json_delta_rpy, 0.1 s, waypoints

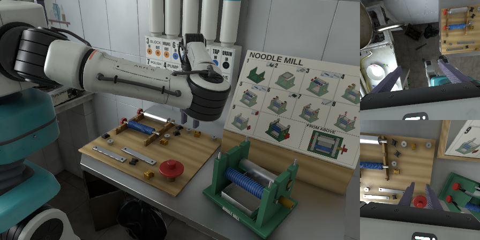R 440 -360 159, -1 -1 -100, -11 -99 1, 37. L 330 230 406, 0 0 -100, 0 -100 0, 128. Base. Camera -250 -695 578, 77 42 -47, 49 -87 2

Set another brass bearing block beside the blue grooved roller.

{"right": {"position": {"x": 15.4, "y": 54.4, "z": -30.0}, "rotation": {"roll": 0.4, "pitch": 0.0, "yaw": 0.2}}, "left": {"position": {"x": 0.0, "y": 0.8, "z": -0.1}, "rotation": {"roll": -0.1, "pitch": 0.0, "yaw": 0.0}}}
